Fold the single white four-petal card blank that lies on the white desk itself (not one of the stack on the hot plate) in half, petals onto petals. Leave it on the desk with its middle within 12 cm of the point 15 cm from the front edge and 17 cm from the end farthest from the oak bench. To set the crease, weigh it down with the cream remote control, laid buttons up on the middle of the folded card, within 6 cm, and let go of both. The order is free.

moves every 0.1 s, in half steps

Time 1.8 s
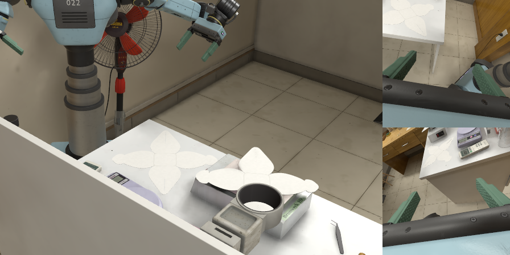C532 R363661599580550467451523416110e308698655 L501674655443560444429497570110e516673751

hold
Le497512492
Le492530482
Le487544472
Le487546467
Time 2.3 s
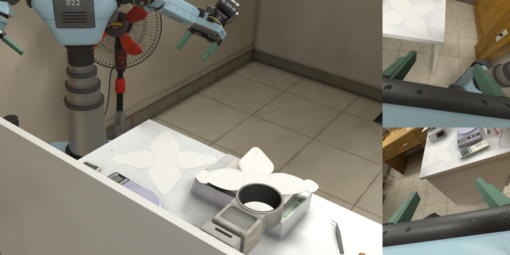C532 R363661599580550467451523416110e308698655 L501674655443560444428497570110e514679748

Le486544463
Le485544460
Le484542458
L500502489501500498500e493528461
L497506469e508506469
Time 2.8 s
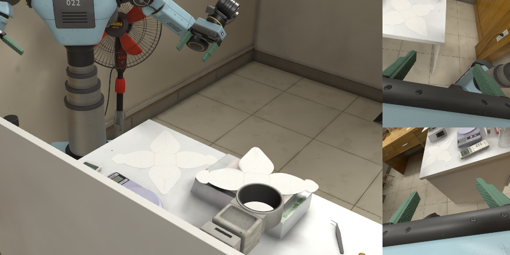C532 R363661599580550467451523416110e308698655 L500674654443560444428497570110e510690737

L493510444503500497500e525486469
L490512424504500495500e537472458
L489514410505500493500e543464450
L489516404505500493500e544458442
L489518400505498493500e541452436
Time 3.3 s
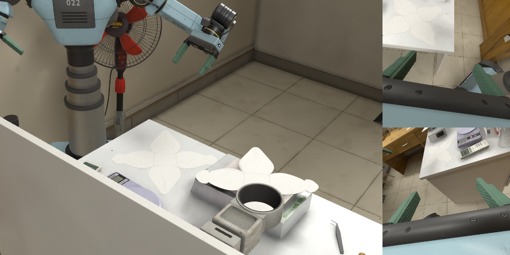C532 R363661599580550466450523416110e308698655 L497678632446566448429498570110e520682725

L487518399505498493500e537452431
L487520399505500493500e530456421
L489522400505498493500e511480410
L487522399505498493500e491502400
L485522398505498493500e476510395
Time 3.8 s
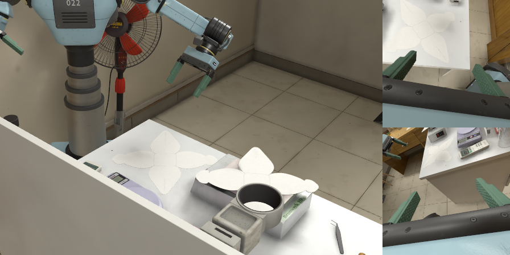C532 R363661599580550466450523416110e308698654 L493684605451572451428498570110e524675702

L484524400505500493500
L484526400505500493500
L482530401505500493500
L480534400505498493500
L479538404505498493500
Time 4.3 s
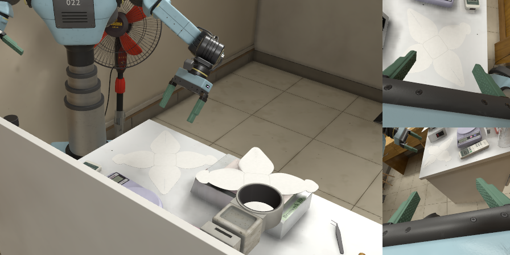C532 R363661599580550466450523416110e308698655 L489692579456578456428499570110e513675676

L478542406505500493500
L478546417502500494500
L477546431501500496500
L480542452501498496500
L484534468
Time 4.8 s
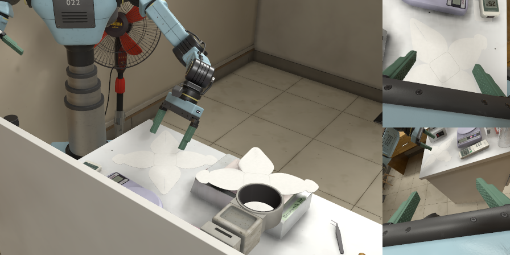C532 R363661599580550466451523416110e308698655 L483704561459581458428500570110e500672658

L491522484
L496510494
hold
L500500500
hold
L499506502
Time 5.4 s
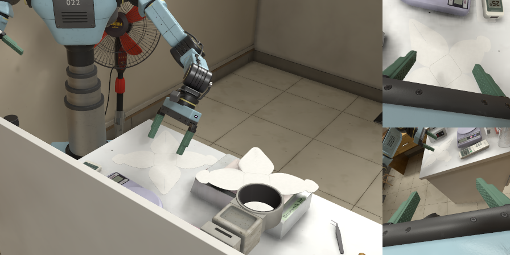C532 R363661599580550467451523416110e308698655 L482706560459581458428500570110e498673656

L497520507
L496534509
L496544509500498500500
L496546505
L497542503
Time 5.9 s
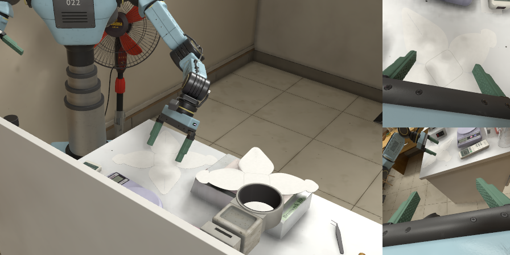C532 R363661599580550467451523416110e308698655 L481713562460581457428500569110e497677659

L500532500
L500522500
L500512500
hold
hold
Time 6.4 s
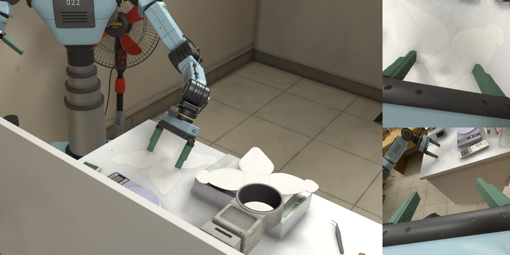C532 R363661599580550467451523416110e308698655 L481719562459581457427500569110e496678659

L500512500500500500493
L500514500
L499514502501500498493
hold
L501510503503500499493
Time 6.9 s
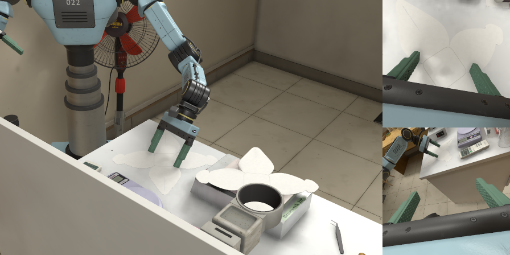C532 R363661599580550466451523416110e308698655 L481719562459580456428500569098e496679660

L502506501
L502506501501498498493
hold
L500506500501500498493
L500506500
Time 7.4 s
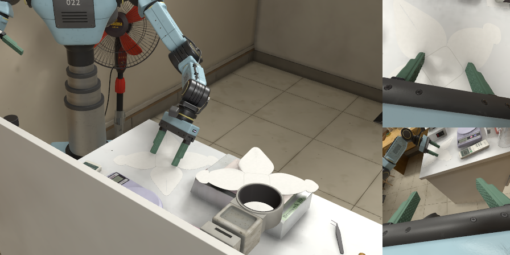C532 R363661599580550467451523416110e308698655 L481719562459580456427500568080e496679660

L500504500501500498493
L500500500
L500492500501500498493
L500484500
L500480500500500500493
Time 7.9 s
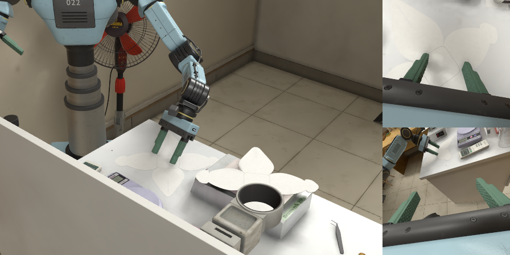C532 R363661599580550467451523416110e308698655 L481718562460581457427500568065e497678660

L500480500
L500478500500500500493
L500476500
L500478500500500500493
L502478501
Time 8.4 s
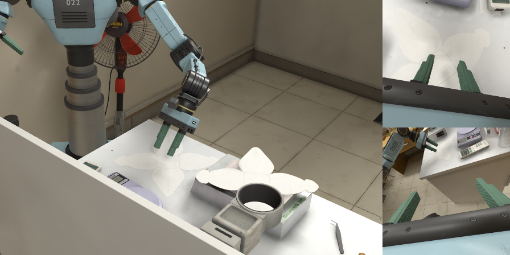C532 R363661599580550467451523416110e308698655 L481712562460581457427500568044e498677659

L502478501500500500493
L500478500
L497480501500500500493
L500478500
L500478500500502500493e510486497
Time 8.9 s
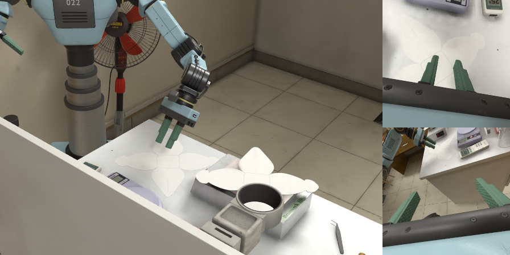C532 R363661599580550467451523416110e308698655 L481707562460581457427500568030e499675659

L500480500
L500482500500500500493
L500482500
L500484500500500500493
L500486500
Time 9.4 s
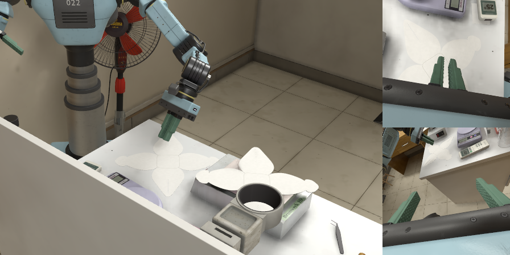C532 R363661599580550467451523416110e308698655 L481701562460581457427500569009e500673658

L500486500500500500497
L500486500
L500488500500500500497
hold
hold
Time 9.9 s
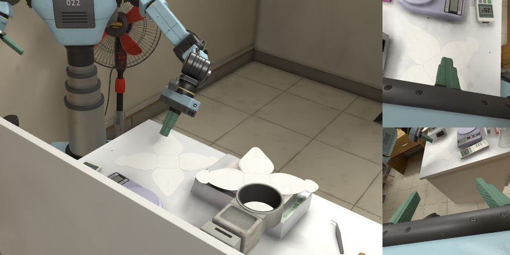C532 R363661599580550467451523416110e308698655 L481698562460581457427500569000e500671658

hold
L501512498500500500540
L504526495500500500540
L505538493500498500540
L505540493500498500540
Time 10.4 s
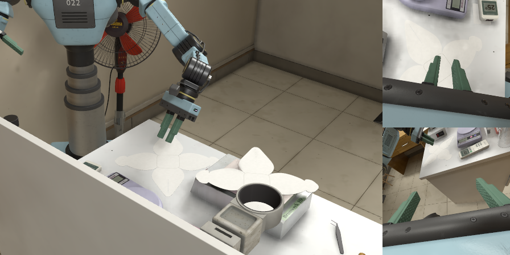C532 R363661599580550467451523416110e308698655 L482703561460581457427501568030e499673658

L502542494500500500540
L503538493500500500540
L502532494500498500540
L504522495500498500536
L503512499
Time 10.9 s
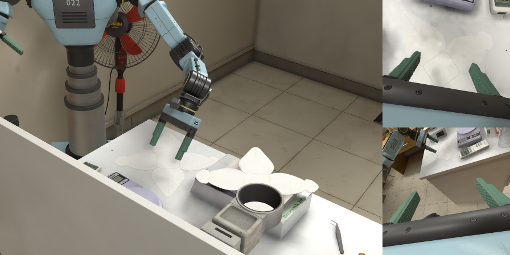C532 R363661599580550467451523416110e308698655 L482711560460581457426500568095e497675657

hold
L500500500
hold
L500502500
L500514500
L501526498
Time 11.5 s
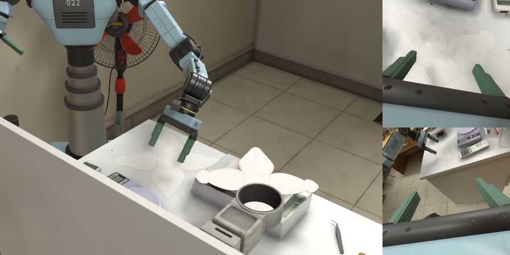C532 R363661599580550467451523416110e308698655 L483713559460581457426500568109e497675657

L501534498
L500534500
L502528501
L502518501
L502516501
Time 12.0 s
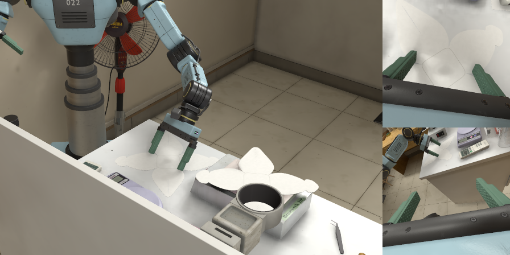C532 R363661599580550466451523416110e308698655 L483719559460580456426500568110e495677657

hold
hold
L502516501503502499493
hold
hold
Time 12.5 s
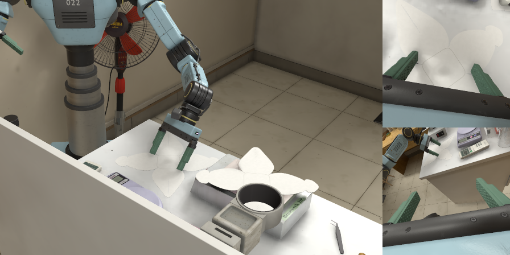C532 R363661599580550467451523416110e308698655 L483719559459580456427500568104e495676657

L499516504501500498493
hold
L501516503503500499493
hold
L502516501503500497493
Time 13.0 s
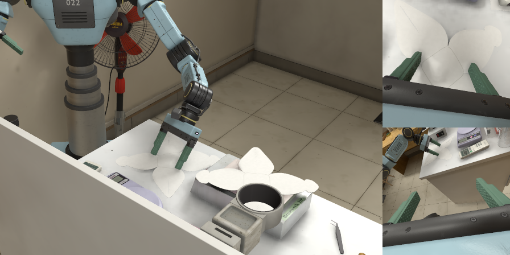C532 R363661599580550466451523416110e308698655 L483719559459580456427500568092e495677657

hold
L501516503503500499497
hold
hold
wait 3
L501502498500500500500
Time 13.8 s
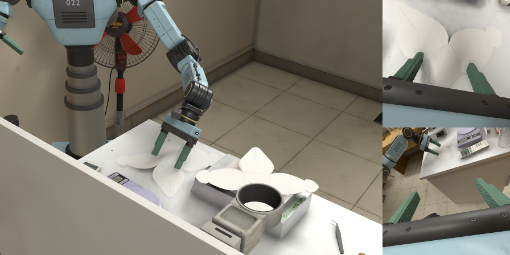C532 R363661599580550466451523416110e308698655 L483719559459580456427500568085e495676657

hold
hold
hold
hold
L502494501503500499526
L502488501503498497500
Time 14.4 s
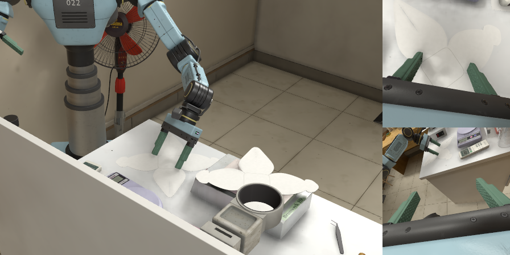C532 R363661599580550467451523416110e308698655 L483719559459580457427500568087e495676656

L502488501
hold
L502506501
L501512498
L498514499
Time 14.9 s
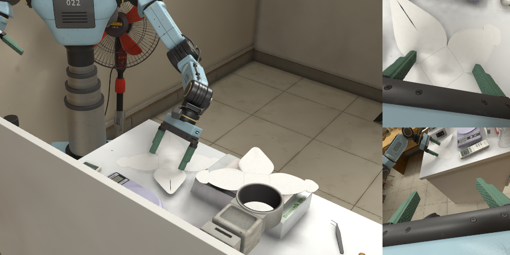C532 R363661599580550467451523416110e308698655 L483719559460581457426500568110e495676656

L500514500
L500514500
L500518500
hold
hold
L499506502
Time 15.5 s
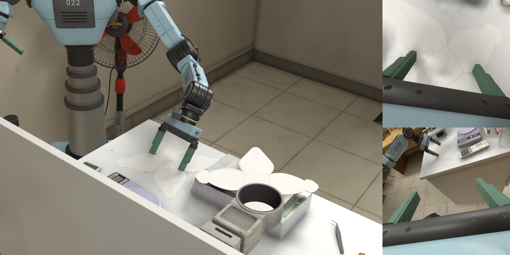C532 R363661600580550466451523416110e308698655 L483719559460580456426500568110e494676656

L499496502
L501494498
L504496495
L502506494
L501514496
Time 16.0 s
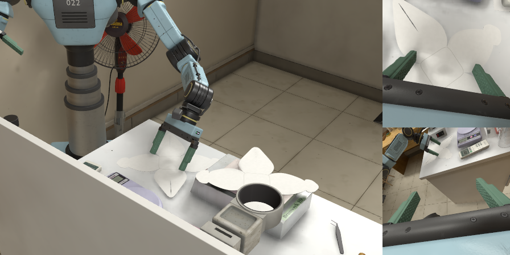C532 R363661599580550467451523416110e308698655 L484719558460581457426500568110e494675656

L501514498
L502516501
L502518501
hold
hold
L501520503503498499492
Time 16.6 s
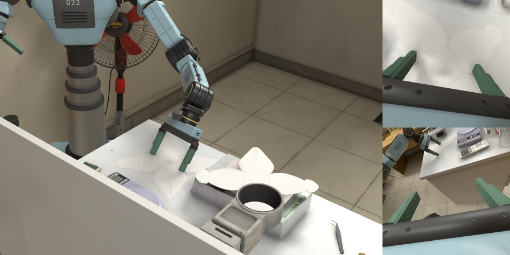C532 R363661600580550466451523416110e308698655 L484719558459580456426500568110e494675655

L501522503
hold
L501522503503500499492
hold
L500522504503500497492
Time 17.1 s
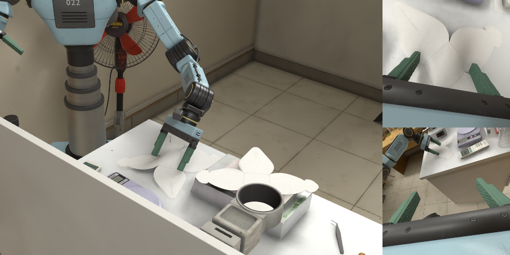C532 R363661600580550466451523416110e308698655 L484719557460580455426500567096e494676655

hold
L500522504505500498493
hold
hold
hold
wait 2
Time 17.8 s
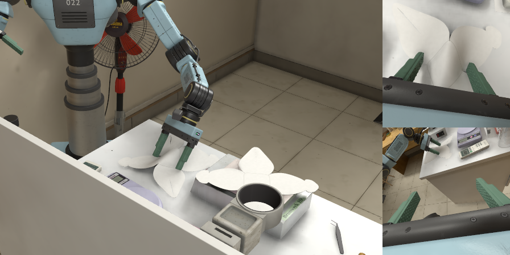C532 R363661600580550466451523416110e308698655 L484719557460580455426501567084e494676655

L501502498500500500500
hold
hold
hold
hold
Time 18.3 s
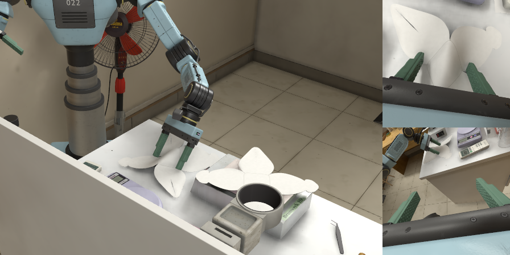C532 R363661599580550467451523416110e308698655 L484719557460580455426501567083e494676655

L499510502503500499493
L499514502504500500500
L501514503504500500493
L501510503
L500502504504500500493
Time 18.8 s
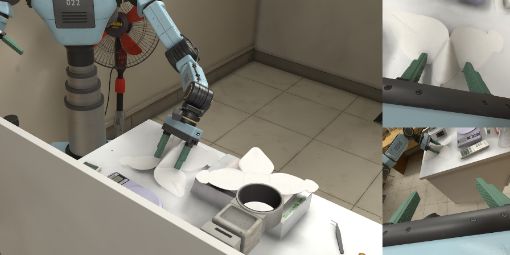C532 R363661599580550467451523416110e308698655 L484719557461580456426501567066e493675655

L500492504
L499482502502500501493
L500476500
L500474500500500500493
L500474500
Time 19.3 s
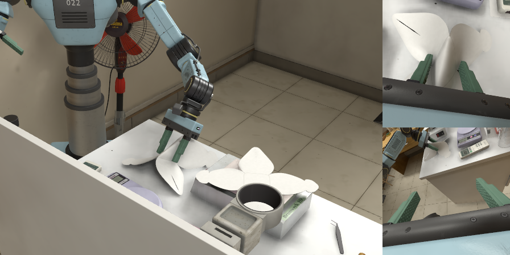C532 R363661599580550467451523416110e308698655 L484714557461581457426500567052e495674655

L500474500500500500493
L500474500
L500474500500500500493
L500474500
L500476500500500500493
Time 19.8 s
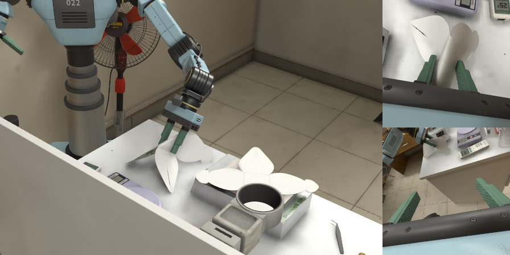C532 R363661599580550467451523416110e308698655 L484707557461581456426500567033e496672655

L500478500
L500478500500502500493
L500478500
L500480500500500500493
L500482500
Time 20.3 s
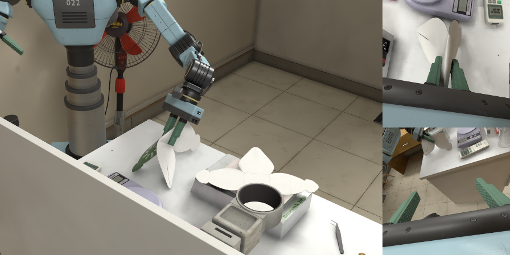C532 R363661599580550467451523416110e308698655 L484701557460581457426500567018e497670654

L500484500500500500493
L500486500
L500488500500500500495
L500490500
L500494500500500500497
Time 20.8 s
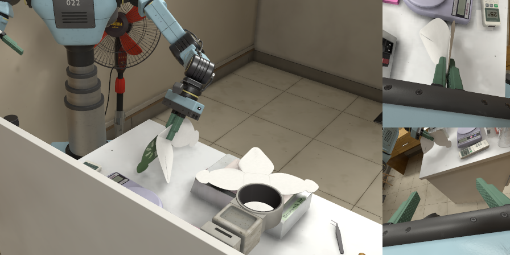C532 R363661599580550467451523416110e308698655 L484698557461581457426500567005e497669654

hold
hold
hold
hold
hold
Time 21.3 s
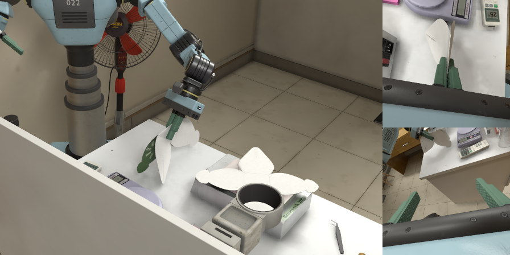C532 R363661599580550467451523416110e308698655 L484698557461581457426500567002e497669654

hold
hold
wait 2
L500496500501492509500
L502490501501482515500
L506488502501476520500
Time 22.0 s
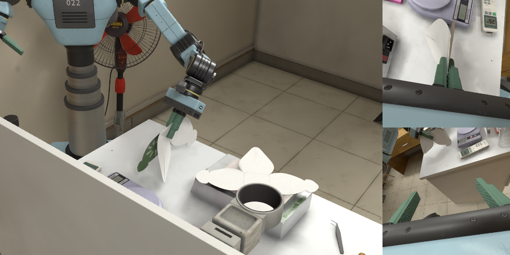C532 R363661599580550467451523416110e308698655 L484697557459579454422496562002e498670655

L505488504502472524500
L506488502503472527500
L506490502503472527500
L504492501503472527500e510518523
L504494501500472528500
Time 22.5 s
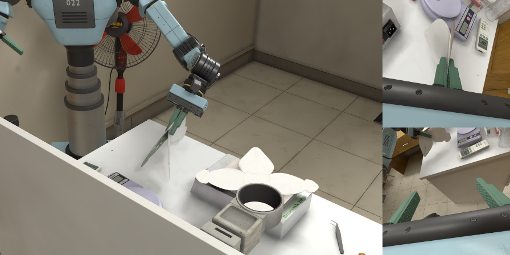C532 R363661599580550467451523416110e308698655 L485694558455570445412475540002e500675660

L506496502500474528500
L507496505502474529500
L506494502502476529500e490530515
L506494500500478528500e453546499
L506496500500476528500e413558482
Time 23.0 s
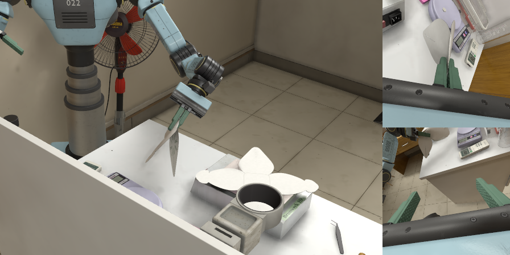C532 R363661599580550467451523416110e308698654 L487692558452558434415451520002e497683663

L507500503500476528500e396550476
L507502505502476529500e399532472
L507502503501476530500e406516471
L506502502501478532500e415506470
L506502502501480532500e423496471
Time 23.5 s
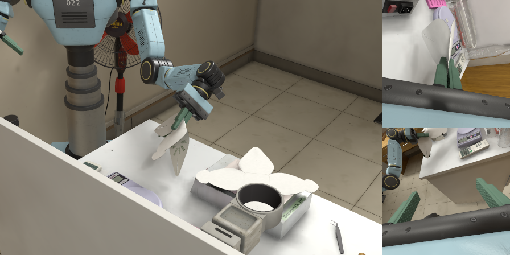C532 R363661599580550467451523416110e308698655 L489692559453543423432427501002e471691657

L506502502501480532500e432488472
L506502502501482532500e439482475
L506502502500482534500e447478476
L506504502500484534500e454474476
L506506502498484533500e459472478
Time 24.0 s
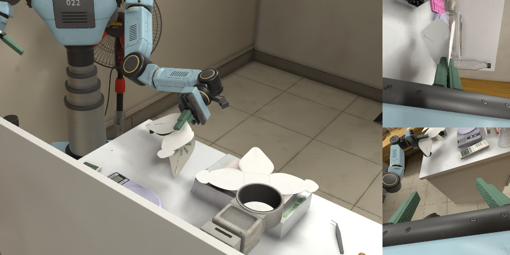C532 R363661599580550467451523416110e308698655 L491693560455528415459409491002e456686650

L506506502497484535500e465470478
L506508502501486537500e471464476
L505514504504488536500e478460473
L507530511506490528500e488470481
L512546519507494520500e498488495
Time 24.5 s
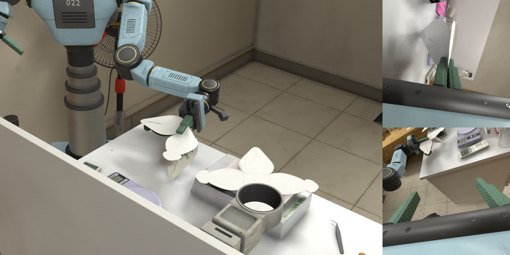C532 R363661599580550467451523416110e308698655 L492697561458518411487402487002e449678644

L512554524514496509500e505496498
L510556523520498497500e501494496
L508550518528500489500e499484491
L506546513534500485500e496476488
L505538508532500484500e494472487
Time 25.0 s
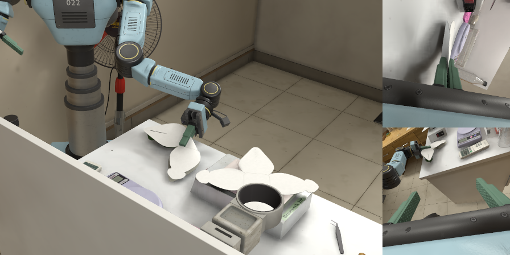C532 R363661599580550467451523416110e308698655 L494711567461539417484408464002e449674643

L502530505528500487500e494474487
L501522503523500491500e495480490
L502514501515500495500e498484493
L502506501508500497500
hold
